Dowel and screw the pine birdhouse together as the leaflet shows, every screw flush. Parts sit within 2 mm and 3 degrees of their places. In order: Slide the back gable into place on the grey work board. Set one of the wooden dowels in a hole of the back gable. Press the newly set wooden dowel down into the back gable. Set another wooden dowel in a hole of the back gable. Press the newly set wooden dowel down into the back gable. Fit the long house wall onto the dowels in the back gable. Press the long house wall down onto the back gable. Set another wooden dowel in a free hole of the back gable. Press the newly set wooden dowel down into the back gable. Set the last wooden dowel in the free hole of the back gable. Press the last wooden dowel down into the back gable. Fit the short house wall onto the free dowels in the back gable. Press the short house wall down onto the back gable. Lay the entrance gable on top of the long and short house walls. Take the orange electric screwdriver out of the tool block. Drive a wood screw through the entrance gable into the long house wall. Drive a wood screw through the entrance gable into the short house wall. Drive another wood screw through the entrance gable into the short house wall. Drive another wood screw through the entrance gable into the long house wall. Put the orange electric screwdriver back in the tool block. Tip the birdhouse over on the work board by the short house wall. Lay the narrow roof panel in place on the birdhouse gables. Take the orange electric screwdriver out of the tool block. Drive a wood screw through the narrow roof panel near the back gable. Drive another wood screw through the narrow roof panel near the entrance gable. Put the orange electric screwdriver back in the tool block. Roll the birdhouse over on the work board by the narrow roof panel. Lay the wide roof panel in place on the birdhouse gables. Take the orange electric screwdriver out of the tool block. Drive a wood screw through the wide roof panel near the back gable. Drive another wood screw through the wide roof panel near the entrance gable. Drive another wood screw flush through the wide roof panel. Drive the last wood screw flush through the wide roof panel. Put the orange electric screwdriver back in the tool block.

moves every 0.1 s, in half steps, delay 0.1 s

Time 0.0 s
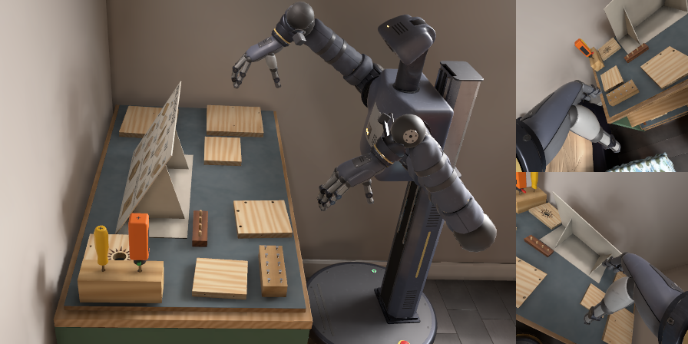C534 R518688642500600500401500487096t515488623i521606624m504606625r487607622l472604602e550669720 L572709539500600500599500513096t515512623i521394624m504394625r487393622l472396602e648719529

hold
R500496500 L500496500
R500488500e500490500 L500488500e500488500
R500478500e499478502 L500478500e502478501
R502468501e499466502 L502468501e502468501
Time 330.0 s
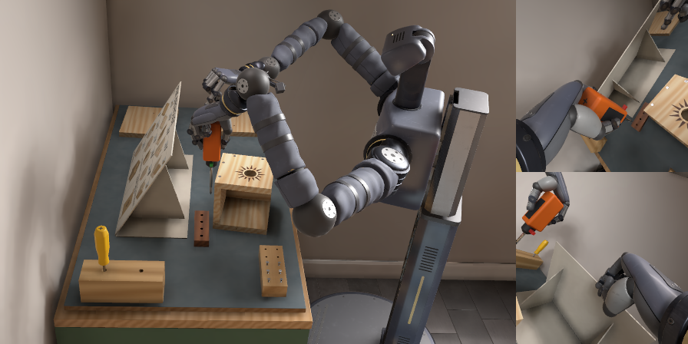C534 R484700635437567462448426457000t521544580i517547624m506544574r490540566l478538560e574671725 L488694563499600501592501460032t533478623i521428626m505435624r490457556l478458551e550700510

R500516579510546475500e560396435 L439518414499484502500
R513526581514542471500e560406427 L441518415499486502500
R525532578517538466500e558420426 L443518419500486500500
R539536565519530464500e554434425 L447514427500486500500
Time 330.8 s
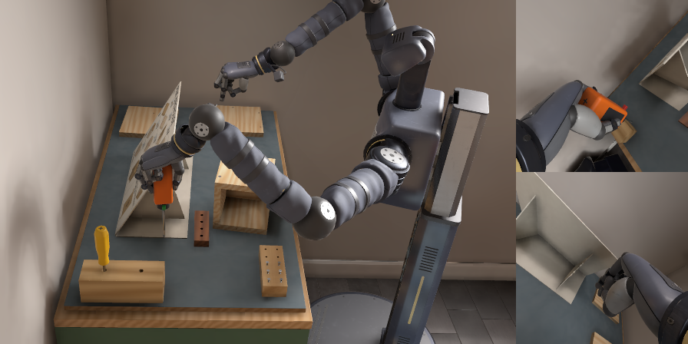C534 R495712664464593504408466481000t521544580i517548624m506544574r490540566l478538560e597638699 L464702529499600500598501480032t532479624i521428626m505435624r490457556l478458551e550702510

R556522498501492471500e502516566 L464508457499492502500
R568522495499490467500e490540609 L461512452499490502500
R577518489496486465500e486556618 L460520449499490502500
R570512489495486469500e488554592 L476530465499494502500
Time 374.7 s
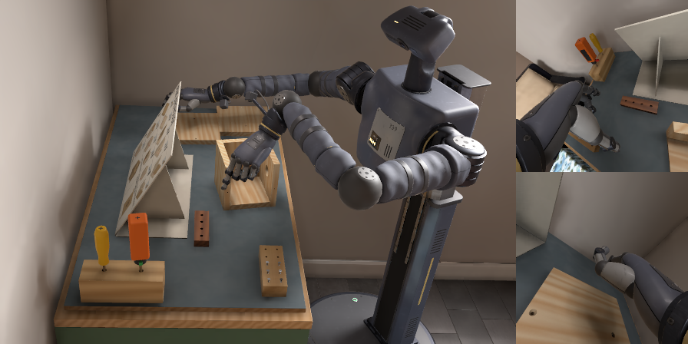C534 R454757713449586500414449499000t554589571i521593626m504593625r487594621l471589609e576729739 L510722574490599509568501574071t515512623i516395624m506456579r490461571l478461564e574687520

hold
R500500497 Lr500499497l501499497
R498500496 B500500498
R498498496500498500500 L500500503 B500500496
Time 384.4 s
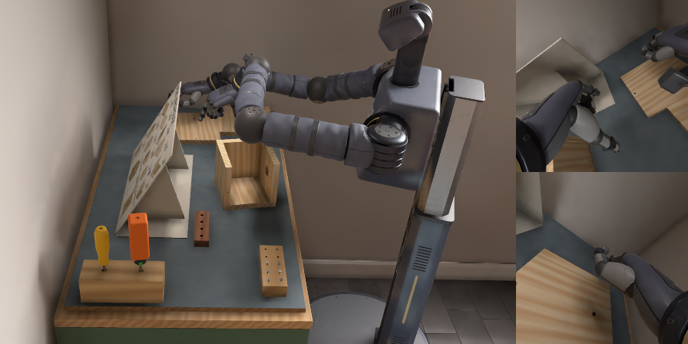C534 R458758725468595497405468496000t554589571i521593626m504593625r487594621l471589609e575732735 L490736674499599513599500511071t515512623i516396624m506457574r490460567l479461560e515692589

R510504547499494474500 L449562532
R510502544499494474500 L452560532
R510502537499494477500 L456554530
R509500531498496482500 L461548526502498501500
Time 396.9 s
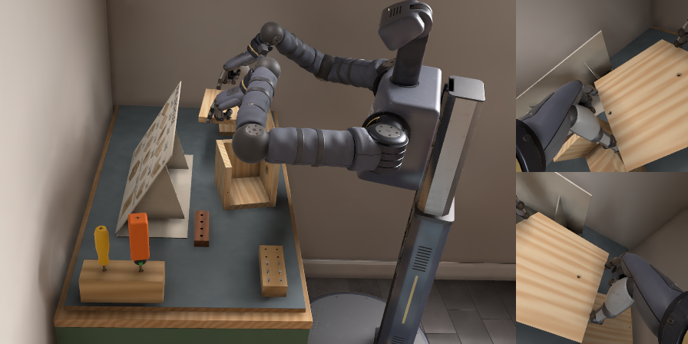C534 R503722696499599487400500509064t511491623i516598626m506543575r490540566l478539560e579717746 L500722646501599513600500493071t516513623i515397624m506457574r490460567l479461560e515689558

R518496461 L514494488i505506502
R508498479t508500500 L506496505501502498500i505507502
Li505507502
Lt512494501i505507502
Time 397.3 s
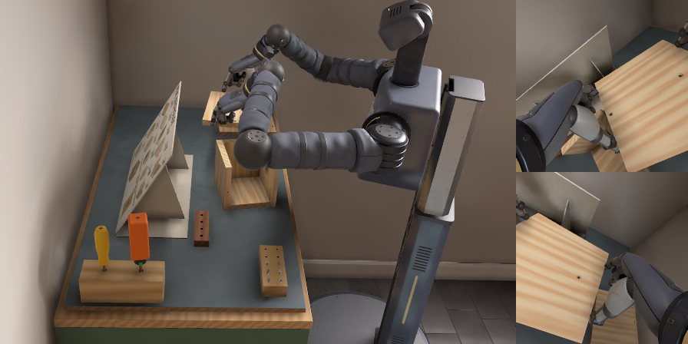C534 R506722693499599486401500510064t511491622i516597626m506543575r490540566l478539560e578718745 L501722643501599513600500491069t516513623i515401625m506457574r490460567l479461560e516689555

Lt512494502i505506502
Li505506502 B499500501
Lt511495502i505506502 B498500503
B497500506
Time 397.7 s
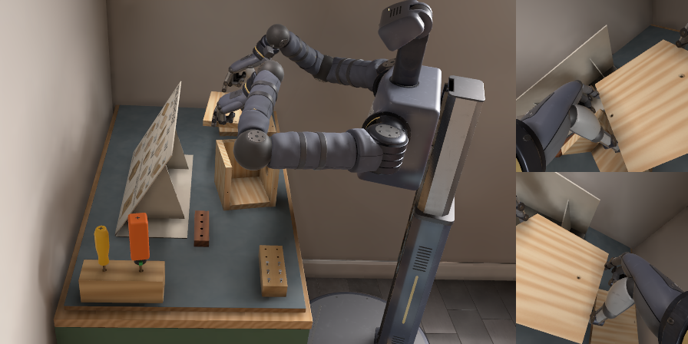C534 R506722693499599486401501510064t510491622i516597626m506543575r490540566l478539560e578718745 L501722643502599513600499492067t517513623i515404626m506457574r490460567l479461560e516689555

L506496509 B496500509
Lt510495501i505504501 B495500512
Ri505495501 B493500513
Ri505496501 Li506503501 B492500514
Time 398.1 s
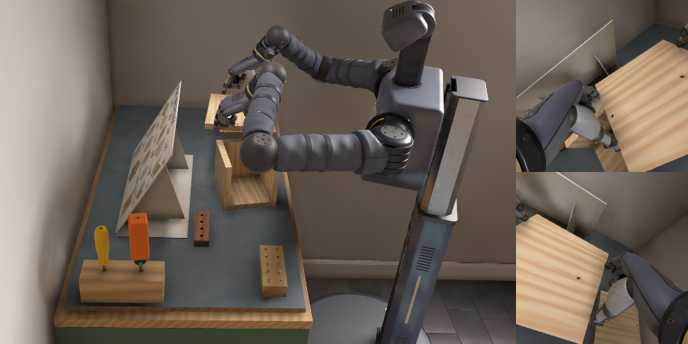C534 R506722689500599486400501507064t510491622i516596626m506543575r490540566l478539560e577718744 L503722638501599513600499495066t517512623i515405626m506457574r490460567l479461560e520689552

L505496511t509496501i506502501 B492500516
B492500517
Lt508497501 B492500516
Li506502501 B492500516
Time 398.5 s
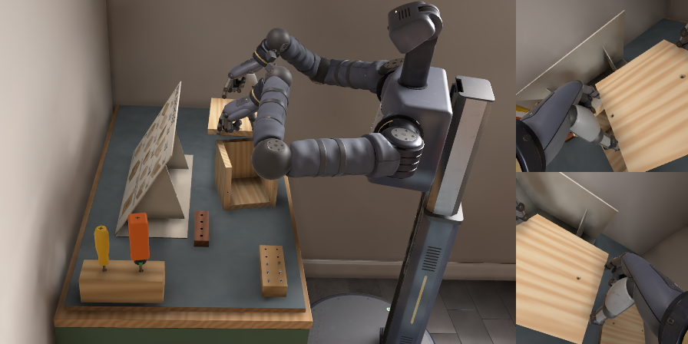C534 R506722682500599486400501502064t510491622i516596626m506543575r490540566l478539560e575718740 L506722631501599513600499500065t517511623i515404626m506457574r490460567l479461560e527689546

B492500516
Lt508498500i506501500 B493500515
B493500513
Lt508499500 B494500511
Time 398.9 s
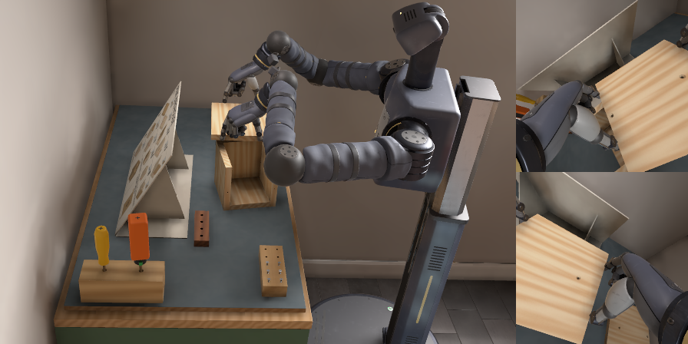C534 R507722675501599486400500498064t510491622i516596626m506543575r490540566l478539560e573718737 L509722625500599513600499505065t516510623i515403626m506457574r490460567l479461560e534689540

Rt508501501 Lt508499500 B495500509
Lt508498500 B497500507
Li506502501 B498500504
Ri505497501 Lt508499500i506503502 B499500502
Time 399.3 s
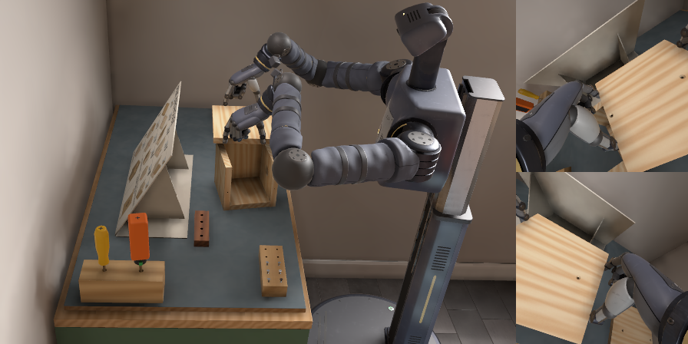C534 R508722671501599486400500495063t511491622i516596626m506543575r490540566l478539560e571718734 L511722621500599513600499508064t515509623i515403625m506457574r490460567l479461560e539689537

Li505504502 B495500509
Li505505502 B490500520
B488500525
B492500517
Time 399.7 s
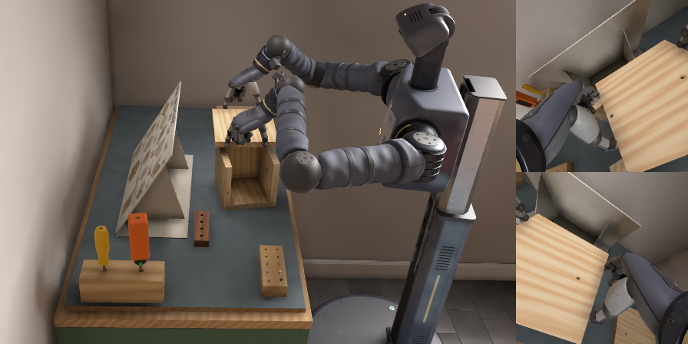C534 R508722666502599486400501491063t511491622i515596626m506543575r490540566l478539560e570718732 L513722616499599513599499512064t515509623i515403626m506457574r490460567l479461560e543689534

Li506503501
hold
Li506502500
hold
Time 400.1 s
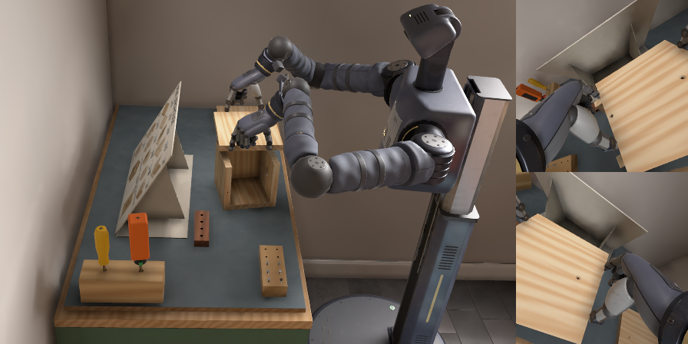C534 R509722663502599486401501489063t511491622i515596626m506543575r490540566l478539560e569718730 L515722613499599513599500514064t515510623i515403626m506457574r490460567l479461560e548689530

Li506501500
Li506501501
Li506502501
Li506503501
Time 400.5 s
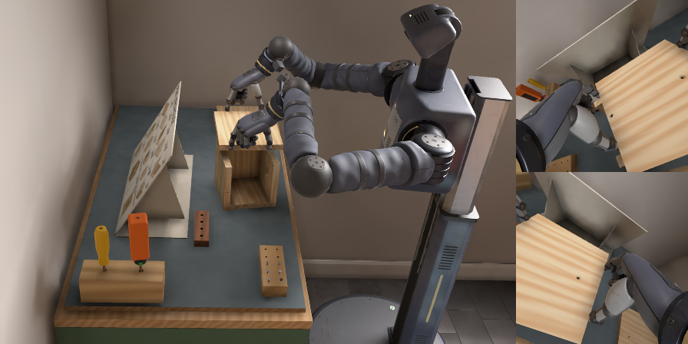C534 R509721663502599486401500489063t511491622i515596626m506543575r490540566l478539560e569718730 L515722613499599513599500513064t515509623i515403625m506457574r490460567l479461560e548689531

Lt509500500i506504501
hold
Li505504502
Lt508499500
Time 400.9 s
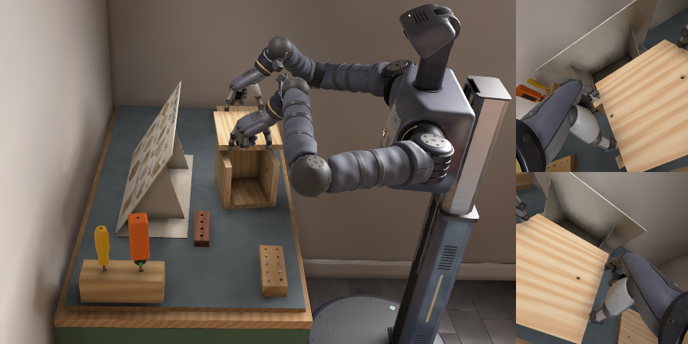C534 R509722663502599486401500489063t511491622i515596626m506543575r490540566l478539560e569718730 L515722613499599513599499513064t515509623i516403625m506457574r490460567l479461560e548689531

Lt507499500i505505502
Lt506499500
Li506504501
Ri505498501 Lt505499500
Lt504499500i506503501
Li506502501
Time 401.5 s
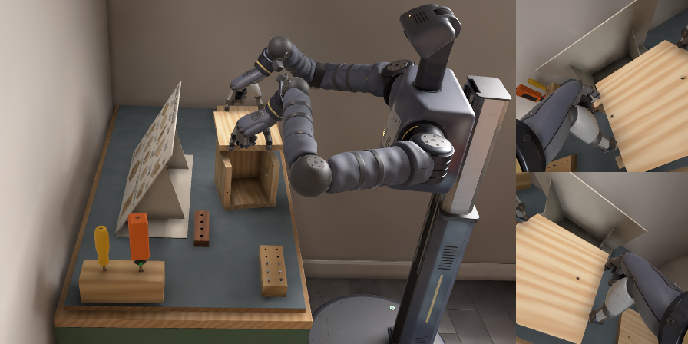C534 R509722663502599486401501489063t511491622i515596626m506543575r490540566l478539560e569718730 L515722613499599513599500514063t515509623i515404626m506457574r490460567l479461560e548689531

hold
Lt505500500
Li506503501
Ri505499501
Li506502501
hold
Ri506500500
hold
Ri506501500 Li506502501
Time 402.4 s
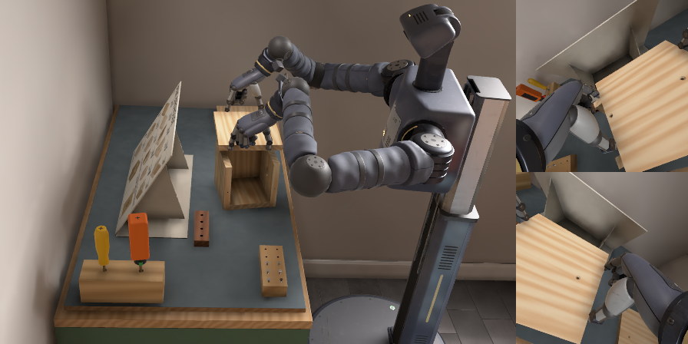C534 R509722663502599486401501489063t511491623i515596626m506543575r490540566l478539560e569718730 L515722613499599513599499514064t513508622i515402626m506457574r490460567l479461560e548689531

Ri506502500
hold
Ri506501500 Li506501501
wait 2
Ri506500501 Li506501500
hold
Ri506499501 Li506500500
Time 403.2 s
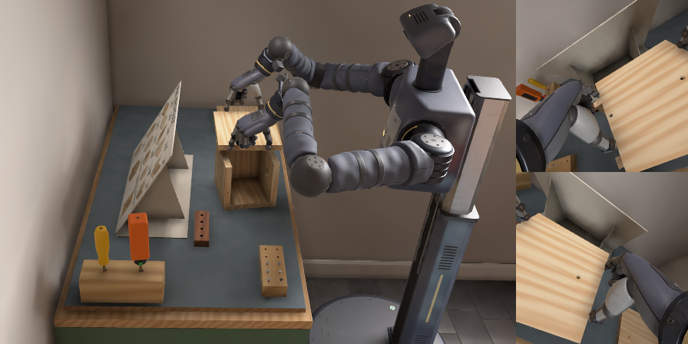C534 R509722663502599486401501489063t511492623i515597626m506543575r490540566l478539560e569718730 L515722613499599513599500514064t513508622i515401626m506457574r490460567l479461560e548689531

hold
Li506501501
Ri506500500
Li506502501
Li506503501
hold
Li506503501
Ri506499501
Li506504502
R509500487499502502500i506498501 L499498509502510501500
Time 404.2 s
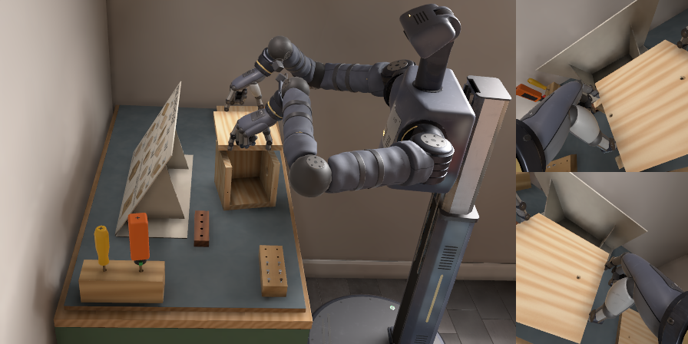C534 R509722663502599486401501489063t511492623i515597626m506543575r490540566l478539560e569718730 L515722613499599513599499514063t513508622i515402625m506457574r490460567l479461560e548689531

R520500482499514502500 L492498504502522501500
R531500478497526500500 L484498501502534501500i506504501
R540500472497534500500e487488491 L478498499502542501500
R544500470500538500500e480468490 L476500500502546501500i506503501
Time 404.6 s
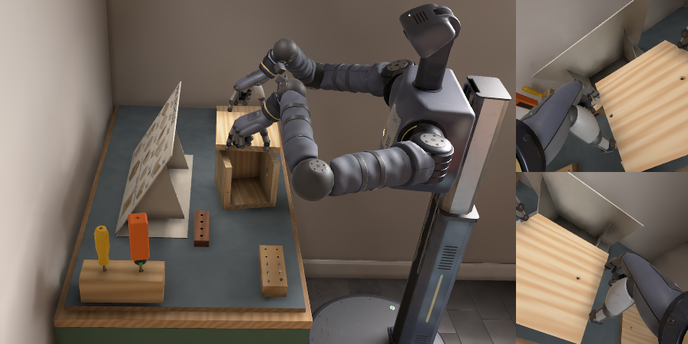C534 R514722662500599486400500505063t511492623i516596626m506543575r490540566l478539560e568717729 L511722612500599513600500498063t513508622i515402626m506457574r490460567l479461560e551690526

R545500468500540500500e473458486 L476500505502548501500i507502501
R545502466497540500500e471454482 L477500508502550501500
R541502463497540500500e465446470 L480500510503550500500
R539500459497540500500i505498501e463418469 L482500514503548500500
